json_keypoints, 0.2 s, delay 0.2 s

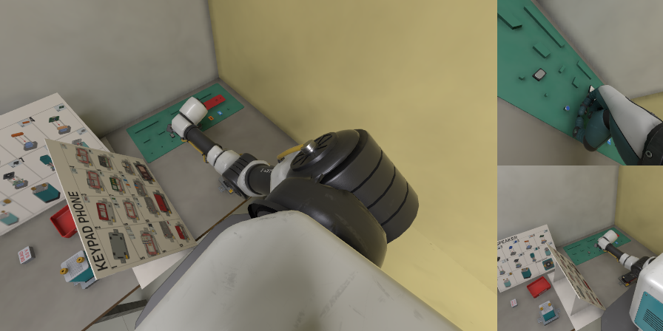R 591 -362 9, -3 -20 -98, 97 -24 2, 0, tips 17 35 106, 19 54 108, 7 44 67, -10 42 59, -22 41 54. Base. Head -50 60. Camera 35 -55 684, 32 -38 -87, -76 -64 0
{"arm": {"points": [594.5, -338.3, 126.6, 581.3, -360.0, 8.9, 600.8, -364.8, 9.3], "thumb": [17.2, 35.3, 106.2], "index": [19.3, 54.1, 108.3], "middle": [6.6, 43.9, 66.6], "ring": [-10.3, 41.6, 59.4], "little": [-21.8, 41.2, 53.7]}, "base": [0.0, 0.0, 0.000], "head": [-0.871, 1.046]}

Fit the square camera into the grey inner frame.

{"arm": {"points": [602.2, -300.7, 113.3, 582.4, -358.2, 9.3, 601.8, -362.9, 10.2], "thumb": [17.4, 38.8, 104.6], "index": [18.9, 51.0, 107.1], "middle": [6.5, 43.8, 67.1], "ring": [-10.4, 41.8, 59.2], "little": [-21.4, 41.1, 53.5]}, "head": [-0.871, 1.045]}
